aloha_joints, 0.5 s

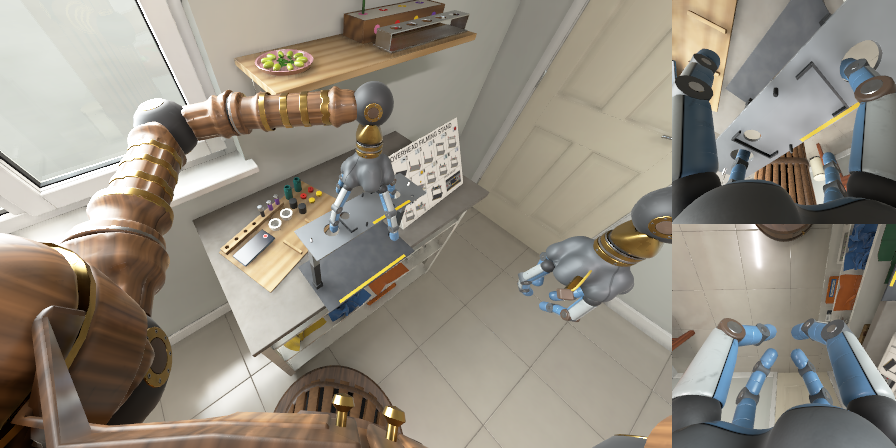R joints 91 85 -88 139 88 -95 47, 426 -410 249, 0 0 -100, 100 2 0, 38, tips 0 -29 179, 28 0 179, 0 29 178, -28 0 179. L joints 32 88 -85 113 96 -94 -141, 565 31 279, -10 -4 -99, 74 -67 -4, 186, tips 0 103 180, 116 0 177, -1 -102 180, -117 0 176. Torso joints 419. Base. Camera 110 13 797, 60 13 -79, 21 -98 0
[0.562, 1.533, -1.485, 1.974, 1.668, -1.634, -2.462, 0.95, 0.000, 0.103, 0.180, 0.116, 0.000, 0.177, -0.001, -0.102, 0.180, -0.117, 0.000, 0.176, 1.584, 1.477, -1.537, 2.429, 1.530, -1.662, 0.822, 0.19, 0.000, -0.029, 0.179, 0.028, 0.000, 0.179, 0.000, 0.029, 0.178, -0.028, 0.000, 0.179, 0.419, 0.000, 0.000, 0.000]

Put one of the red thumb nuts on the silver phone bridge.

[0.562, 1.542, -1.471, 1.972, 1.683, -1.645, -2.460, 1.00, 0.000, 0.109, 0.179, 0.144, 0.000, 0.159, -0.001, -0.109, 0.179, -0.145, 0.000, 0.159, 1.584, 1.477, -1.537, 2.430, 1.530, -1.662, 0.822, 0.19, 0.000, -0.029, 0.179, 0.029, 0.000, 0.178, 0.000, 0.028, 0.178, -0.028, 0.000, 0.178, 0.419, 0.000, 0.000, 0.000]
